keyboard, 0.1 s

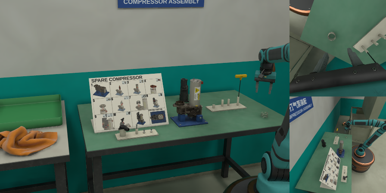R 703 544 1700, 8 98 20, -92 -1 40, 60. Camera 1444, 0 32 95, 100 0 0

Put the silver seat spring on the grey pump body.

> d3 f19 s5 q2
